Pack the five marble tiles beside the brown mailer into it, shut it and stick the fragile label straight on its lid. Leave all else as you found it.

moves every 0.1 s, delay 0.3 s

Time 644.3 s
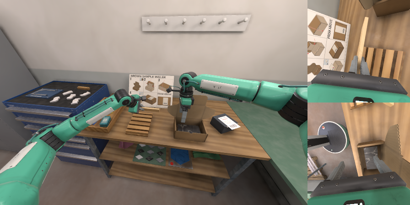C534 R540601365497599484514516598093e612542309 L483610395541572555489564424009e385597318

R462498506493499501500 L521491466518501497500e502518490
R463498505494500501500 L521491465518501497500e506520491
R468498505495500501500 L521490465518501497500e511528489
R474499504496500501500 L520491468517500497500e517538485
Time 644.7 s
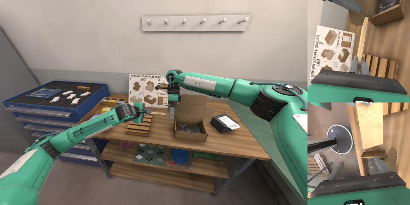C534 R524600368496596473513527595096e596543317 L491607381544554572492582443009e384604313

R485499502 L513493480511500498500e514528488
hold
L501498499
R502499499500500500500
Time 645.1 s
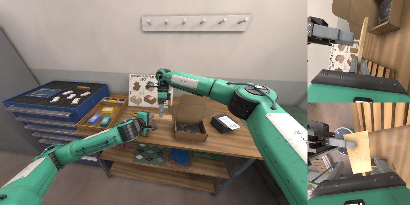C534 R511599370495594466513534593096e580546321 L500604368546534582495593465009e388616308

R501499498
R500500497 L500498499501500499500
R500506495500501500500
R500512493
